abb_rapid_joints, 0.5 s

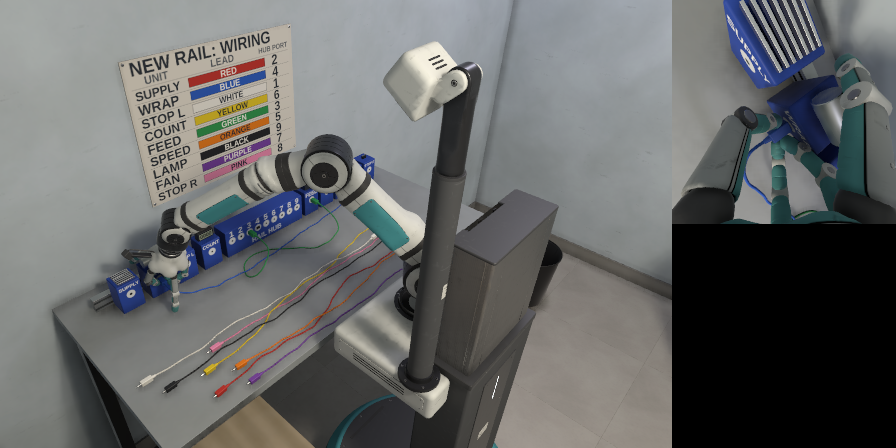R joints -37 36 88 -24 35 138, 650 380 63, 46 6 -89, 11 -99 -1, 18, tips 0 -18 146, 89 -29 145, -5 11 140, -18 11 145, -90 -29 145. Torso joints 543. Base. Camera -408 812 969, 57 -60 -57, -72 -69 1
MoveAbsJ [-37.3,35.6,87.5,-23.7,34.6,138.1], vmax, fine, tool0;
g_MoveTo 18.0;
Set_thumb [0.0,-17.9,145.8];
Set_index [88.8,-28.9,145.2];
Set_middle [-4.6,11.0,139.9];
Set_ring [-18.1,10.9,145.2];
Set_little [-89.6,-28.9,145.3];
Set_torso [543.3];
Set_base [0.0,0.0,0.0];

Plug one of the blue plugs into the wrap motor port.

MoveAbsJ [-36.9,31.3,88.5,-19.0,37.6,133.3], vmax, fine, tool0;
g_MoveTo 40.2;
Set_thumb [0.0,-23.3,146.8];
Set_index [103.8,-33.9,137.2];
Set_middle [26.3,30.9,149.9];
Set_ring [-16.2,18.4,146.3];
Set_little [-102.6,-32.9,137.3];
Set_base [0.2,-0.1,0.0];
